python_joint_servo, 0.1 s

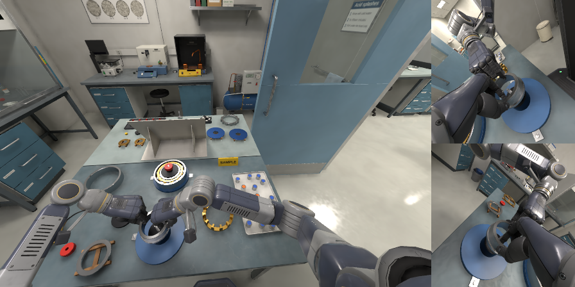R joints 10 44 -75 98 56 -62 -16, 327 160 124, 0 16 -99, 0 99 16, 0, tips 16 37 124, 16 55 126, 6 45 63, -10 43 56, -22 42 51. L joints 87 49 -82 100 96 -95 -77, 345 248 124, 0 -16 -99, 0 99 -16, 0, tips 15 -38 124, 16 -56 125, 6 -45 63, -10 -42 56, -22 -42 51. Torso joints 662. Base. Camera 118 -4 681, 75 -6 -66, -8 -100 0
right.servo_j([0.174, 0.773, -1.311, 1.719, 0.982, -1.078, -0.275])
right.gripper.move(0.000)
right.move_thumb(0.016, 0.037, 0.124)
right.move_index(0.016, 0.055, 0.126)
right.move_middle(0.006, 0.045, 0.063)
right.move_ring(-0.010, 0.043, 0.056)
right.move_little(-0.022, 0.042, 0.051)
left.servo_j([1.519, 0.847, -1.426, 1.753, 1.668, -1.664, -1.344])
left.gripper.move(0.000)
left.move_thumb(0.015, -0.038, 0.124)
left.move_index(0.016, -0.056, 0.125)
left.move_middle(0.006, -0.045, 0.063)
left.move_ring(-0.010, -0.042, 0.056)
left.move_little(-0.022, -0.042, 0.051)
torso.move(0.662)
base.move(0.000, 0.000, 0.000)

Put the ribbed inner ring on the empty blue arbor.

right.servo_j([0.198, 0.728, -1.349, 1.686, 0.963, -1.032, -0.324])
right.move_thumb(0.019, 0.068, 0.109)
right.move_index(0.023, 0.022, 0.107)
right.move_ring(-0.011, 0.044, 0.055)
left.servo_j([1.541, 0.811, -1.471, 1.718, 1.626, -1.643, -1.401])
left.move_thumb(0.019, -0.070, 0.108)
left.move_index(0.022, -0.027, 0.109)
left.move_middle(0.006, -0.045, 0.062)
left.move_ring(-0.011, -0.042, 0.056)
